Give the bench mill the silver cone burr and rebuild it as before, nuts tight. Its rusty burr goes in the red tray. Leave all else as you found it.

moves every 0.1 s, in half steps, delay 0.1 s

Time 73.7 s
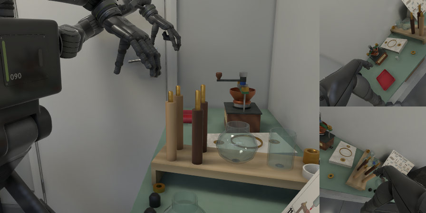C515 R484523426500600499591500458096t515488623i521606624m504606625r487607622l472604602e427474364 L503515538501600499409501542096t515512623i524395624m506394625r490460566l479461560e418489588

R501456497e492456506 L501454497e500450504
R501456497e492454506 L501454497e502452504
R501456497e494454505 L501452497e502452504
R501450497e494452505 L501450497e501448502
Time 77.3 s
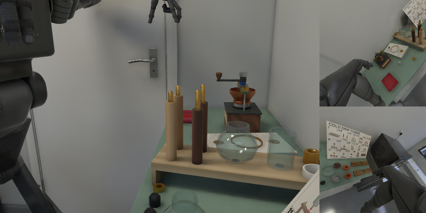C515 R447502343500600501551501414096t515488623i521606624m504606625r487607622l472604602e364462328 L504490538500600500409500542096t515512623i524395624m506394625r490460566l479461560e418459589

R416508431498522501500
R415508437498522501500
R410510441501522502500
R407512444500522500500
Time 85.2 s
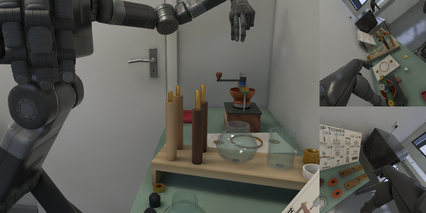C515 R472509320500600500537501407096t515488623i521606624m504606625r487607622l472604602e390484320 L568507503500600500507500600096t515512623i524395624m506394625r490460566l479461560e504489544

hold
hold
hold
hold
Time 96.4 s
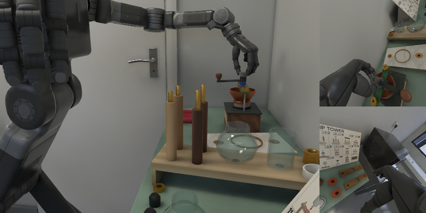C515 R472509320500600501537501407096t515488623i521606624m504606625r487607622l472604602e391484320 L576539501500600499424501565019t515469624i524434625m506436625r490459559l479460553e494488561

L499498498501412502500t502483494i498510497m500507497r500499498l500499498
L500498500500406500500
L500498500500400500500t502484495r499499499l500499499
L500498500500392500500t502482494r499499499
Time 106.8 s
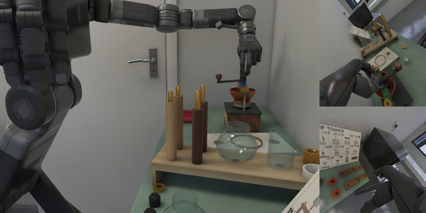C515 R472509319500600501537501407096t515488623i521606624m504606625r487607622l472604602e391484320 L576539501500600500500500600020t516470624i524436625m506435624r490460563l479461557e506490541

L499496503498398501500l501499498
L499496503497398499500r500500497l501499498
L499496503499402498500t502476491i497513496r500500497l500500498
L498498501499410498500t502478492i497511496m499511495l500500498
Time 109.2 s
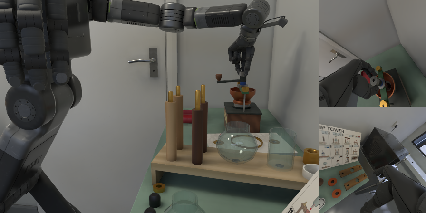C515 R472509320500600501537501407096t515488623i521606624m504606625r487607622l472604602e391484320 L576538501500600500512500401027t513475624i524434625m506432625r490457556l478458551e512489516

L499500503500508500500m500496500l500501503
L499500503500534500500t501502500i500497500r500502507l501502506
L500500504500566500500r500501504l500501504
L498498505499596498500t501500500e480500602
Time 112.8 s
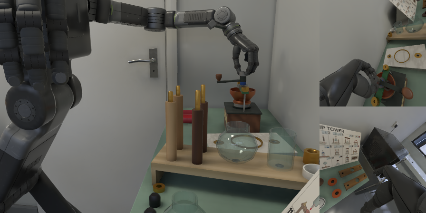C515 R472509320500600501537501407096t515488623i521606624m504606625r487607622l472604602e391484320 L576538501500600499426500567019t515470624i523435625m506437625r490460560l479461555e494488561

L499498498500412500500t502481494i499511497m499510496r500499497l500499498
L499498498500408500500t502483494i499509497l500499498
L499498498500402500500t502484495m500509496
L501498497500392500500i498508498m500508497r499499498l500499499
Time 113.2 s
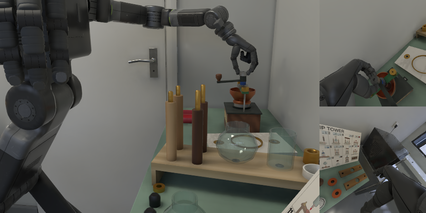C515 R472509320500600500537501407096t515488623i521606624m504606625r487607622l472604602e391484320 L576538501500600499401500514019t515471624i524435625m506437625r490459557l479460552e495487560

L501496497500382500500t501485496l500499499
L502496499501374502500r500499499
L502498499501370502500r500498499l500499499
L502498499501370502500t502483495i499507498m500507497e554508386
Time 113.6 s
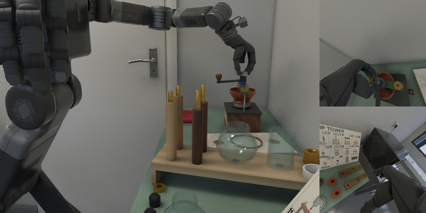C515 R472509320500600500537501407096t515488623i521606624m504606625r487607622l472604602e391484320 L576538501501600499420500440020t513472624i523436625m506438625r490458556l478459551e503489547

L502498499501372502500t503484495i499506498
L502498499501374502500
L502498499501388502500
L500498500501412502500t503489497i500503499m500504498
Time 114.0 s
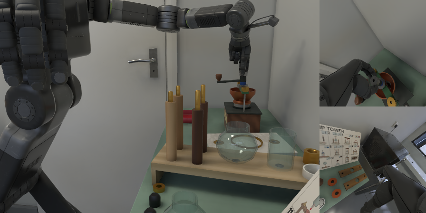C515 R472509320500600501537501407096t515488623i521606624m504606625r487607622l472604602e391484320 L576538501501600499487500401020t512472624i523436625m506437625r490457556l478458551e511490525

L501498502501444502500t501497500i500501500m500502500
L501498502501474502500t500501500i499500500m500501500
L501498502501492502500t500502500i500499500m500499500
Lt501502500i500498500
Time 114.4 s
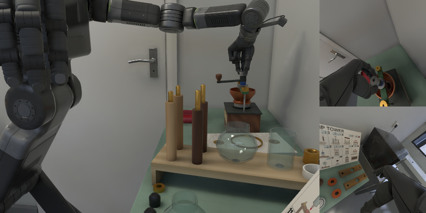C515 R472509319500600501537501407096t515488623i521606624m504606625r487607622l472604602e391483320 L576538501501600500512500401023t512474624i523435625m506436626r490457556l478458551e512490517

Lt501502500i500498500m500498500
Lt501505500i500495500m500493499r500501502l500501501
Lt502504500m500492499r500502504l500502504
L496498502498518501500i501496500r500504505l501503504
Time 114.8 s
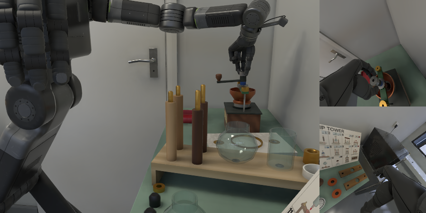C515 R472509320500600501537501407096t515488623i521606624m504606625r487607622l472604602e391483320 L577538501501600501512500401033t513478624i523431625m506430625r490458557l478459552e512490516

L497498504498546501500m501498500r500502506l501501505e492498557
L498500505500580500500t501500500r500501504
L497500504500606500500r500501503l501500502
L496498502500620500500r500500502l500500502e465490618
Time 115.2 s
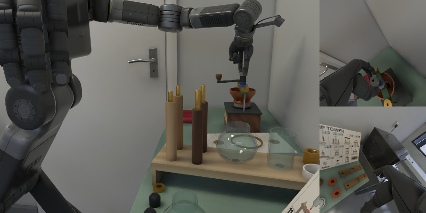C515 R472509320500600501537501407096t515488623i521606624m504606625r487607622l472604602e391484320 L577538501501600500468500405035t514479624i524429625m507428625r490460563l479460557e510490530

L496498502500626500500r500500502
L496498502500626500500l500500502
L496498502497628499500r500500502
L499496503497624499500e448488587
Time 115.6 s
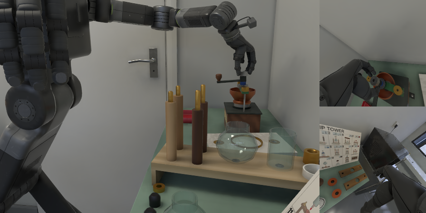C515 R472509320500600501537501407096t515488623i521606624m504606625r487607622l472604602e391484320 L576538501500600500409500459035t515479624i524429625m507428625r490460565l478461559e501488551

L499498503497618499500
L501496502499610498500e467484547
L502498504497598499500
L504496503497590499500
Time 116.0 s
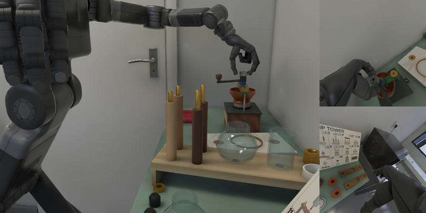C515 R472509320500600501537501407096t515488623i521606624m504606625r487607622l472604602e391484320 L576538501500600500405500531035t515479624i524429625m507428625r490460566l478461559e494486561

L504498503497586499500
L503498501499588498500
L503500501500590500500
L503498501500594500500
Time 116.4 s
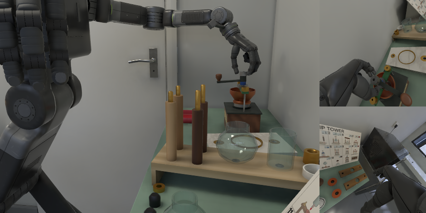C515 R472509320500600501537501407096t515488623i521606624m504606625r487607622l472604602e391484320 L576538501500600500436500577035t515479624i524429625m507428625r490460566l478461559e495488559

L502500499500600500500
L500500500499604498500
L500500500499596498500
L500498500499580498500t500497500i500503500m500503500
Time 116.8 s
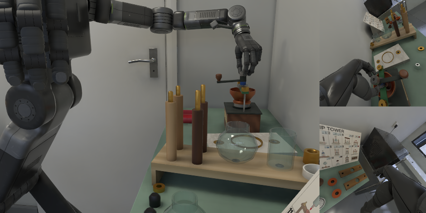C515 R472509320500600500537501407096t515488623i521606624m504606625r487607622l472604602e391484320 L577538501500600499496501600035t515479624i524429625m507428625r490460566l478461559e505490543

L498498501500550500500t500496500i500504500m500508500
L499496503502524499500t500496500i500504500m500504500
L498498505503508501500t500496500i500504500m500504500
Lt500497500i500504500m500504500
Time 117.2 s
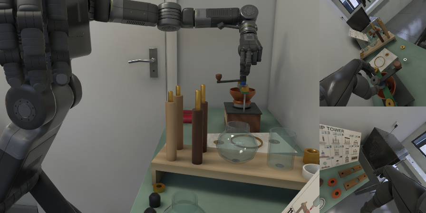C515 R472509319500600501537501407096t515488623i521606624m504606625r487607622l472604602e391484320 L577538501500600499519501598026t515474624i524433625m507433625r490460566l478461559e509488532

Lt500497500i500504500
L499500503500494500500t500496500i500499500
L500500504502472499500t501496499i499503499
L500500504500444500500t502485496i499508498m499506497r500499498l501500498
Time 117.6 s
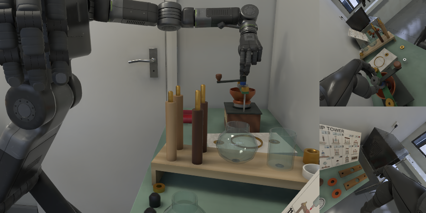C515 R472509319500600501537501407096t515488623i521606624m504606625r487607622l472604602e391484320 L577538501499600500513500599023t515472624i524434625m507436625r490460566l478461559e508488534

L498498505499418498500t503476491i498513496m499511495r500500497e444518620
L497498504497402499500t502474490i498515495m499512494l501500497
L496498502497402499500t502475491i498516495m500512495r500500497
L497496499497412499500r500500497l500500498
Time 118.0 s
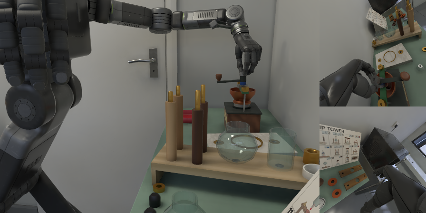C515 R472509320500600501537501407096t515488623i521606624m504606625r487607622l472604602e391483320 L576538501500600500457500590019t515469623i524435625m506437624r490460563l479461556e498491554

L497494499497440499500t502477492r500500497l500500498e475480541
L499490498500470500500t502479493i497513496m499510496r500500497l500499498
L498490501t503481494i497511497m499509497r500500497l500499498
Lt503483495i497510497m499508497l500499498
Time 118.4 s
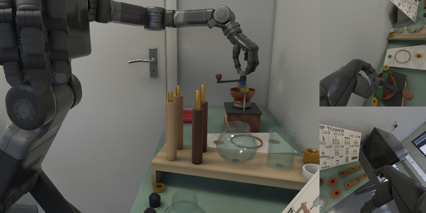C515 R472509320500600501537501407096t515488623i521606624m504606625r487607622l472604602e391484320 L576537501500600499434500576019t514470624i524436625m506437625r490460559l479460554e495488559

Lt503485495i498510497m500507497r500499498l500499498
Lt502486496i499509497m500506498l500499498
Lr500499499
L500496500r499499499l500499499
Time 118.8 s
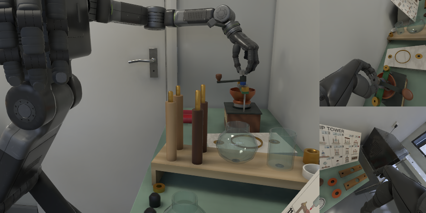C515 R472509320500600501537501407096t515488623i521606624m504606625r487607622l472604602e391484320 L576537501500600500435500576019t514471624i524435625m506437625r490459558l478459551e495488560

L500492500
L500484500r500499499
L499480503
L499480503
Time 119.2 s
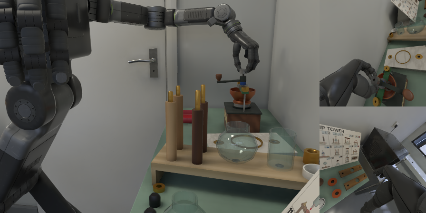C515 R472509320500600501537501407096t515488623i521606624m504606625r487607622l472604602e391484320 L576535501500600500435500576019t514471624i524436625m506437625r490458557l478458551e495487559

L499486503r499498499
hold
hold
hold
L498486501500496500500
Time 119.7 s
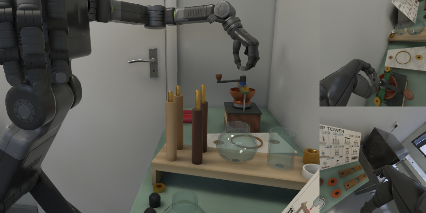C515 R472509320500600501537501407096t515488623i521606624m504606625r487607622l472604602e391484320 L576533501500600500435500576019t514471624i524436625m506437625r489457556l478458551e495486560

L496472500500490500500
L487450500499480498500
L471440499500472500500
L443450496500464500500
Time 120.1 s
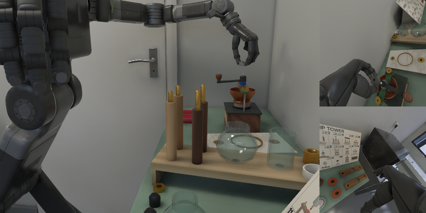C515 R472509320500600501537501407096t515488623i521606624m504606625r487607622l472604602e391484320 L574526501500600499427501568019t514471624i524436625m506437625r489457556l478458551e493483562

L417474493500460500500
L396506492500460500500
L387526490498460501500
L382540490499462503500
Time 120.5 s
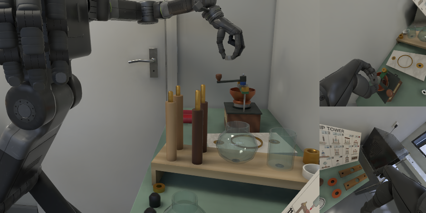C515 R472509320500600501537501407096t515488623i521606624m504606625r487607622l472604602e391484320 L557525499501600500412501547019t514471624i524436625m506437625r489457556l478458551e484481571

L381542488498464501500
L383544487499464503500
L383544487499464503500e478510515
L386550488499462503500e491514504
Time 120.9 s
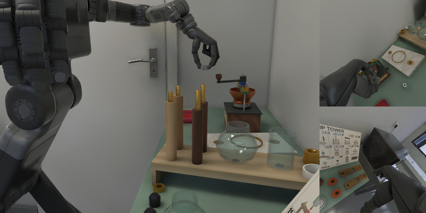C515 R472509320500600501537501407096t515488623i521606624m504606625r487607622l472604602e391484320 L534534497501600499403501525019t514471624i524436625m506437625r489457556l478458551e477484576

L393558489500460500500
L409576490500458500500
L428592492499458503500
L455608495499458503500
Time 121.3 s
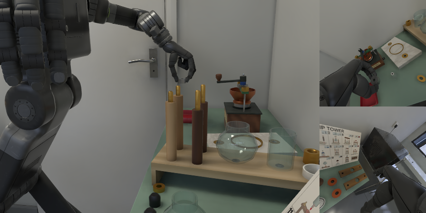C515 R472509320500600501537501407096t515488623i521606624m504606625r487607622l472604602e391484320 L516547495501600499400501498019t514471624i524436625m506437625r489457556l478458551e479491574

L474618497501460502500e528572456
L490624498500462500500e522572454
L498624501500464500500e514570456
L501618502500466500500e508570456
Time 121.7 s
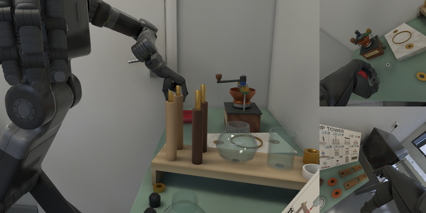C515 R472509320500600501537501407096t515488623i521606624m504606625r487607622l472604602e391484320 L513570495501600499404501473019t514471624i524436625m506437625r489457556l478458551e483505566

L501608502500468500500t503485496e504564458
L498588501500476500500e502552466
L500564500500484500500e500536476
L501540502500492500500
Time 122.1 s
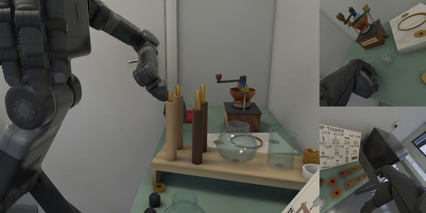C515 R472509320500600501537501407096t515488623i521606624m504606625r487607622l472604602e391484320 L512588495501600500409501458020t515471624i524436625m506438625r489457556l478458551e484515559

L501524502
hold
hold
hold
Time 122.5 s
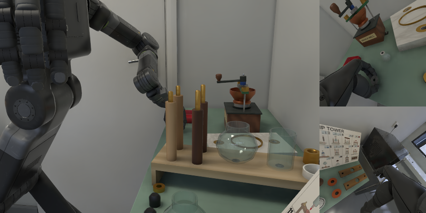C515 R472509320500600501537501407096t515488623i521606624m504606625r487607622l472604602e391484320 L512591495501600500410501456020t515471624i524436625m506438625r489457556l478458551e484517558

hold
hold
L503500501
L504500500
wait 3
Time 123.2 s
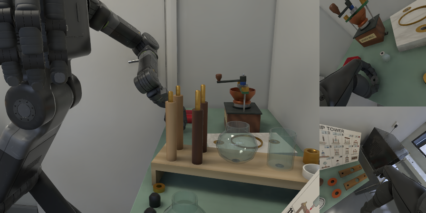C515 R472509320500600501537501407096t515488623i521606624m504606625r487607622l472604602e391484320 L513591495501600500410501456020t515471624i524436625m506438625r489457556l478458551e484517558

L501498502t501489497i498507498m500504498
L501496502t500496499i499502499m500501499
Lt500501500i500499500m500499500
Lt500501500i501499500m500499500
Lt500502500i500498500m500498500
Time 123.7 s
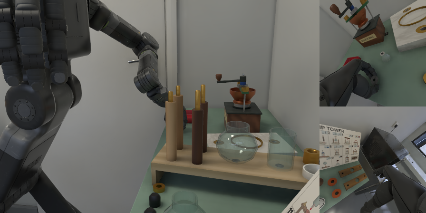C515 R472509320500600501537501407096t515488623i521606624m504606625r487607622l472604602e391484320 L513591495501600500410501456023t515473624i524434625m506436625r489457556l478458551e484517558

Lt500502500i500498500m500498500
Lt500506500i500495500m500493500r500501501l500501501
Li500495500m500493500r500501502l500500503
L501498502m500494500r500502506l500501504
